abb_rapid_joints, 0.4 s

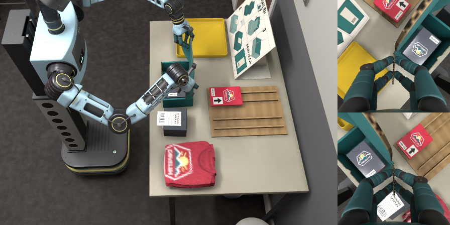R joints 56 24 -36 84 54 -96 74, 599 -136 995, 27 26 -93, 77 -64 4, 0, tips 18 -7 130, 19 6 130, -19 6 130, -19 -7 130. L joints 80 36 -75 83 80 -77 84, 598 126 995, 26 -25 -93, -77 -63 -5, 0, tips 18 7 130, 19 -6 131, -19 -7 131, -19 6 130. Torso joints 710. Base. Camera 505 -997 2328, 0 48 -87, 100 -3 -2
T_ROB_R: MoveAbsJ [55.8,24.0,-36.5,84.0,53.7,-96.3,74.5], vmax, fine, tool0;
T_ROB_R: g_MoveTo 0.0;
T_ROB_R: Set_thumb [18.4,-7.1,130.2];
T_ROB_R: Set_index [18.6,6.2,130.3];
T_ROB_R: Set_middle [-18.6,6.4,130.3];
T_ROB_R: Set_ring [-18.6,-6.8,130.1];
T_ROB_L: MoveAbsJ [79.7,36.4,-74.6,83.5,80.0,-76.5,84.3], vmax, fine, tool0;
T_ROB_L: g_MoveTo 0.0;
T_ROB_L: Set_thumb [18.5,7.1,129.9];
T_ROB_L: Set_index [18.6,-6.2,130.6];
T_ROB_L: Set_middle [-18.6,-6.9,130.5];
T_ROB_L: Set_ring [-18.6,6.2,130.5];
Set_torso [710.3];
Set_base [0.0,0.0,0.0];

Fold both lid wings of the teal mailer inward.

T_ROB_R: MoveAbsJ [52.2,22.8,-36.7,92.1,44.7,-98.3,98.3], vmax, fine, tool0;
T_ROB_R: Set_thumb [18.5,6.8,123.3];
T_ROB_R: Set_index [18.6,-14.7,118.5];
T_ROB_R: Set_middle [-18.6,-14.8,118.2];
T_ROB_R: Set_ring [-18.6,13.6,118.8];
T_ROB_L: MoveAbsJ [80.1,36.8,-76.8,91.5,71.7,-77.1,113.3], vmax, fine, tool0;
T_ROB_L: Set_thumb [18.6,-6.3,123.1];
T_ROB_L: Set_index [18.6,15.8,117.2];
T_ROB_L: Set_middle [-18.6,15.3,117.5];
T_ROB_L: Set_ring [-18.6,-14.8,118.4];
Set_base [0.1,0.2,0.0];
